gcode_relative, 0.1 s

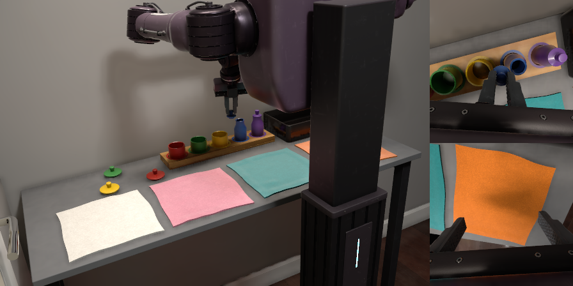R 260 -343 154, 1 5 -100, 22 -97 -5, 110. L 477 -30 146, 24 -9 -97, -35 -94 0, 15. Base. Camera -757 625 646, 83 -39 -41, -45 -89 -7

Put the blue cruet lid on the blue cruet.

T2 G91 G1 X0.1 Y-9.8 Z-1.4 A0.2 B-0.2 C-0.4 S12.1
